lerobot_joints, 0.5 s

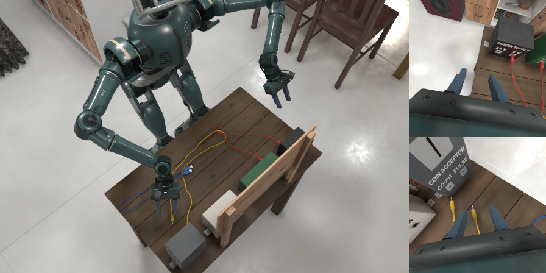R joints 99 60 -123 93 -128 59 90, 556 -447 858, 46 -38 -80, -63 -77 1, 50. L joints 102 54 -114 112 -124 58 71, 546 243 923, 59 0 -80, 0 -100 0, 50. Torso joints 362. Base. Camera 984 -654 2246, -36 34 -87, 69 73 0
{"right_j1.pos": 98.8, "right_j2.pos": 60.4, "right_j3.pos": -122.7, "right_j4.pos": 93.2, "right_j5.pos": -127.7, "right_j6.pos": 58.7, "right_j7.pos": 90.3, "right_grip.pos": 45, "left_j1.pos": 102.2, "left_j2.pos": 54.2, "left_j3.pos": -113.9, "left_j4.pos": 111.7, "left_j5.pos": -124.3, "left_j6.pos": 57.6, "left_j7.pos": 70.9, "left_grip.pos": 46, "t1.pos": 361.7, "forward.pos": 0.0, "left.pos": 0.0, "turn_left.pos": 0.0}

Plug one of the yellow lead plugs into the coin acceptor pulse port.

{"right_j1.pos": 98.1, "right_j2.pos": 59.0, "right_j3.pos": -122.1, "right_j4.pos": 90.8, "right_j5.pos": -126.4, "right_j6.pos": 55.3, "right_j7.pos": 85.9, "right_grip.pos": 45, "left_j1.pos": 102.2, "left_j2.pos": 54.2, "left_j3.pos": -113.9, "left_j4.pos": 111.7, "left_j5.pos": -124.3, "left_j6.pos": 57.6, "left_j7.pos": 70.9, "left_grip.pos": 46, "t1.pos": 361.7, "forward.pos": 0.2, "left.pos": 0.0, "turn_left.pos": 0.0}
